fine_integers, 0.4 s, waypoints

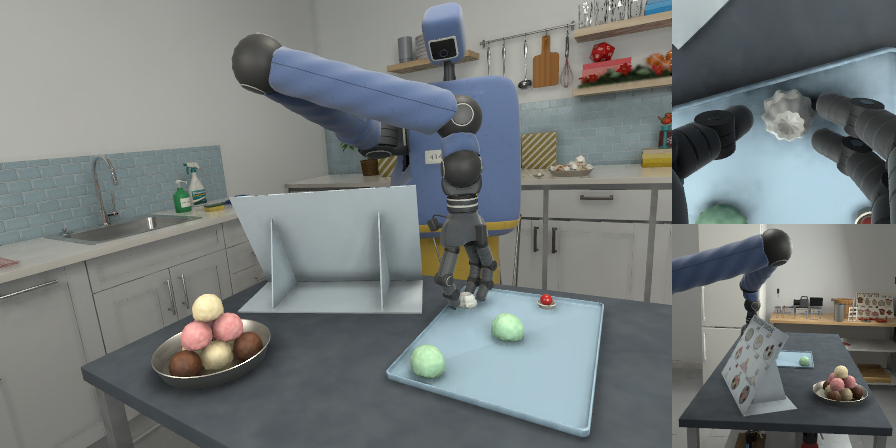R 600 2 32, -1 0 -100, -77 64 1, 46, tips 0 -35 176, 15 34 178, -15 33 178. Camera 1425 -34 371, -94 -26 -20, -25 96 -9
59985,166,3182,13303,-28413,-117,4606,0,-3509,17635,1517,3353,17770,-1517,3341,17761

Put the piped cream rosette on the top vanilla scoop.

59923,127,2723,13315,-28431,-120,4553,0,-3512,17629,1517,3336,17809,-1517,3341,17765
